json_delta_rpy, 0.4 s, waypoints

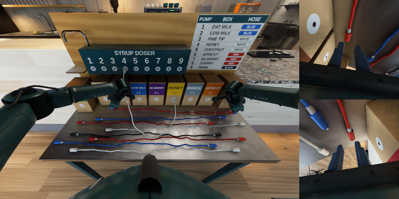R 532 -514 850, 12 -53 -84, 98 -8 19, 26. L 566 237 851, 21 48 -85, -98 7 -20, 26. Base. Head 0 41. Camera 113 0 1303, 75 0 -66, 0 -100 0

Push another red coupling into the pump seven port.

{"right": {"position": {"x": 15.4, "y": 2.1, "z": -31.7}, "rotation": {"roll": -0.1, "pitch": -5.8, "yaw": 2.0}, "grip": 0.17}, "left": {"position": {"x": 13.3, "y": -1.7, "z": -32.2}, "rotation": {"roll": -0.2, "pitch": -7.9, "yaw": 1.8}, "grip": 0.19}}
